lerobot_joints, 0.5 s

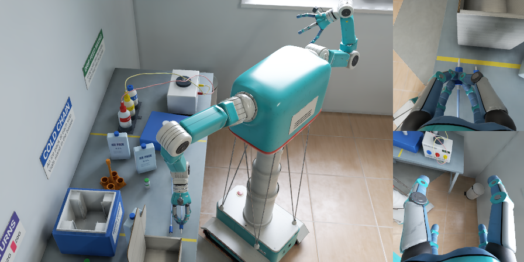R joints -10 59 90 138 -56 114 -56, 178 -437 412, 67 33 -67, 18 -94 -29, 126, tips 0 -73 123, 72 0 123, 0 72 123, -72 0 123. L joints 47 110 -123 129 46 -62 -38, -7 606 49, -47 44 -77, 11 89 45, 7, tips 0 5 121, 6 0 121, 0 -15 122, -16 0 121. Torso joints 490. Base. Camera -698 1227 1485, 50 -51 -70, -71 -70 0
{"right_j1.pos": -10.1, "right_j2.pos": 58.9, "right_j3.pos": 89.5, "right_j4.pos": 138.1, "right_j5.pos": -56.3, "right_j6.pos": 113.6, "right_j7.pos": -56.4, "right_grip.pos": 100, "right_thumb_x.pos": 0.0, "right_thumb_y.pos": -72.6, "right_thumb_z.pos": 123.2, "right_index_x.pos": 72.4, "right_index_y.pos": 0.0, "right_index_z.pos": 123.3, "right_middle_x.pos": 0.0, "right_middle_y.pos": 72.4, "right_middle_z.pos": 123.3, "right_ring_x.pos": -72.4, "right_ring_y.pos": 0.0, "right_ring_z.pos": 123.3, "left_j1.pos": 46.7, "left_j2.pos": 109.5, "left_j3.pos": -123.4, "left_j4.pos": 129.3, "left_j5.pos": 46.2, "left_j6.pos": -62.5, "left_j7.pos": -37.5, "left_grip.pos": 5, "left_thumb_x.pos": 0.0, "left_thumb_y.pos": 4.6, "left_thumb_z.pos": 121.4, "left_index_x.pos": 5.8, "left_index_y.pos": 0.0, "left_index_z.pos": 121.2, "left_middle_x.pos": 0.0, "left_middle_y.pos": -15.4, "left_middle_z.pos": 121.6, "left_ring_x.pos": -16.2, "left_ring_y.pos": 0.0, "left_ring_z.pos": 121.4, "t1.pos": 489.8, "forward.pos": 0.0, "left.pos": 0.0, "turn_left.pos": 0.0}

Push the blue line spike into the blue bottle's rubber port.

{"right_j1.pos": -10.1, "right_j2.pos": 59.0, "right_j3.pos": 89.4, "right_j4.pos": 138.2, "right_j5.pos": -56.3, "right_j6.pos": 113.5, "right_j7.pos": -56.4, "right_grip.pos": 100, "right_thumb_x.pos": 0.0, "right_thumb_y.pos": -72.5, "right_thumb_z.pos": 123.2, "right_index_x.pos": 72.3, "right_index_y.pos": 0.0, "right_index_z.pos": 123.3, "right_middle_x.pos": 0.0, "right_middle_y.pos": 72.3, "right_middle_z.pos": 123.3, "right_ring_x.pos": -72.3, "right_ring_y.pos": 0.0, "right_ring_z.pos": 123.3, "left_j1.pos": 51.3, "left_j2.pos": 112.3, "left_j3.pos": -117.9, "left_j4.pos": 134.5, "left_j5.pos": 63.6, "left_j6.pos": -67.4, "left_j7.pos": -47.5, "left_grip.pos": 0, "left_thumb_x.pos": 0.0, "left_thumb_y.pos": -7.5, "left_thumb_z.pos": 114.0, "left_index_x.pos": -12.5, "left_index_y.pos": 0.0, "left_index_z.pos": 108.8, "left_middle_x.pos": -1.0, "left_middle_y.pos": 2.7, "left_middle_z.pos": 111.4, "left_ring_x.pos": 2.1, "left_ring_y.pos": 0.0, "left_ring_z.pos": 111.1, "t1.pos": 489.8, "forward.pos": 0.0, "left.pos": 0.0, "turn_left.pos": 0.0}
